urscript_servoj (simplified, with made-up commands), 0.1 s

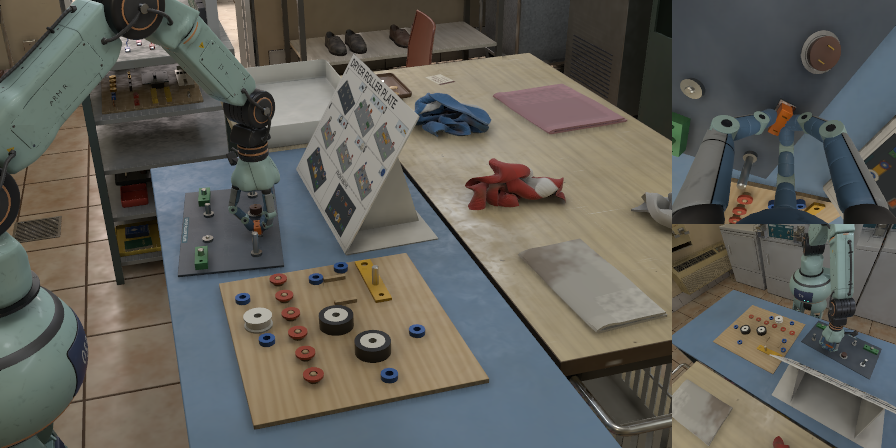R joints -33 46 92 -2 39 43, 456 306 886, 0 1 -100, 99 -15 -1, 7, tips 0 -17 145, 5 7 144, -5 7 143. Torso joints 322. Base. Camera 260 -1212 1685, 20 86 -47, 97 -25 -4
servoj([-0.5787, 0.8081, 1.6040, -0.0428, 0.6734, 0.7589])
rq_move(243)
set_thumb([0.000, -0.017, 0.145])
set_index([0.005, 0.007, 0.144])
set_middle([-0.005, 0.007, 0.143])
set_torso([0.322])
set_base([0.000, 0.000, 0.0000])

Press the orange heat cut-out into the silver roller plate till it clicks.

servoj([-0.5782, 0.8264, 1.5975, -0.0452, 0.6625, 0.7604])
rq_move(226)
set_thumb([0.000, 0.008, 0.131])
set_index([-0.018, -0.010, 0.123])
set_middle([0.017, -0.010, 0.123])
set_base([0.000, 0.000, 0.0002])
